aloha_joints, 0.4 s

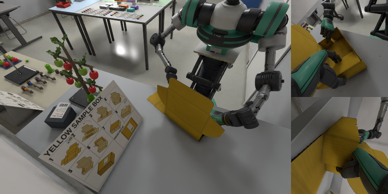R joints 31 45 -57 110 7 -22 -27, 527 -58 830, 87 -1 -50, 5 100 7, 0, tips 14 45 123, 16 56 126, 7 45 63, -10 43 56, -22 42 51. L joints 51 23 -24 66 72 -100 -82, 535 178 847, -2 -1 -100, 19 98 -1, 54, tips 16 -19 124, 25 -86 126, 7 -89 125, -10 -41 63, -21 -39 57. Torso joints 253. Base. Camera 1005 168 1497, -49 -44 -75, -61 79 -6
[0.884, 0.405, -0.417, 1.152, 1.255, -1.750, -1.432, 0.56, 0.016, -0.019, 0.124, 0.025, -0.086, 0.126, 0.007, -0.089, 0.125, -0.010, -0.041, 0.063, -0.021, -0.039, 0.057, 0.550, 0.782, -0.995, 1.920, 0.124, -0.378, -0.471, 0.00, 0.014, 0.045, 0.123, 0.016, 0.056, 0.126, 0.007, 0.045, 0.063, -0.010, 0.043, 0.056, -0.022, 0.042, 0.051, 0.253, 0.000, 0.000, 0.000]

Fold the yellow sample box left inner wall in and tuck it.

[0.893, 0.405, -0.498, 1.171, 1.139, -1.730, -1.395, 0.41, 0.015, -0.018, 0.124, 0.024, -0.075, 0.125, 0.006, -0.079, 0.125, -0.010, -0.041, 0.064, -0.021, -0.039, 0.057, 0.522, 0.760, -0.983, 1.895, 0.071, -0.358, -0.479, 0.00, 0.021, 0.081, 0.100, 0.025, 0.015, 0.099, 0.007, 0.045, 0.063, -0.010, 0.043, 0.056, -0.021, 0.041, 0.052, 0.251, 0.000, 0.000, 0.000]
